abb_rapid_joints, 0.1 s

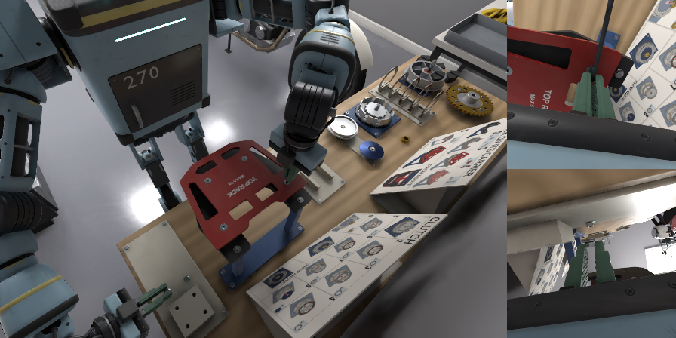R joints 62 39 -66 42 -42 84 -112, 505 -283 47, -6 91 -41, -100 -7 0, 11. L joints 112 19 -100 79 102 -86 154, 521 84 257, 1 -1 -100, 99 10 1, 4. Torso joints 505. Base. Camera 717 -216 771, -42 39 -82, 63 77 5
T_ROB_R: MoveAbsJ [62.1,39.5,-65.9,41.8,-42.2,84.3,-112.4], vmax, fine, tool0;
T_ROB_R: g_MoveTo 11.2;
T_ROB_L: MoveAbsJ [111.9,19.1,-99.8,79.0,101.6,-85.5,154.4], vmax, fine, tool0;
T_ROB_L: g_MoveTo 4.5;
Set_torso [504.8];
Set_base [0.0,0.0,0.0];

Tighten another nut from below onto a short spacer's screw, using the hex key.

T_ROB_R: MoveAbsJ [64.3,40.8,-72.6,43.3,-36.5,81.9,-112.2], vmax, fine, tool0;
T_ROB_R: g_MoveTo 0.0;
T_ROB_L: MoveAbsJ [111.9,19.1,-99.9,79.0,101.5,-85.5,154.3], vmax, fine, tool0;
T_ROB_L: g_MoveTo 0.0;
Set_base [0.0,-0.1,0.0];
